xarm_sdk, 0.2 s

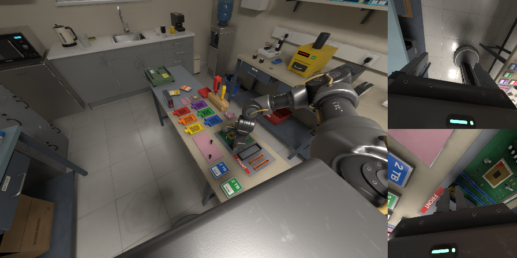R 403 -413 48, -1 0 -100, 86 -51 0, 14. L 477 416 438, 0 0 -100, 0 -100 0, 110. Base. Camera 121 -30 704, 59 -25 -77, -39 -92 0
right.set_servo_cartesian([403.1, -412.7, 47.8, -179.7, 0.3, 59.1])
right.set_gripper_position(108)
left.set_servo_cartesian([476.7, 415.9, 437.8, 180.0, 0.0, 0.0])
left.set_gripper_position(850)
base.move(0.0, 0.0, 0.0)

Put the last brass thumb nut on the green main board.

right.set_servo_cartesian([403.2, -412.7, 46.7, -179.8, 0.2, 59.2])
right.set_gripper_position(78)
left.set_servo_cartesian([477.2, 416.2, 437.4, 180.0, 0.0, 0.0])
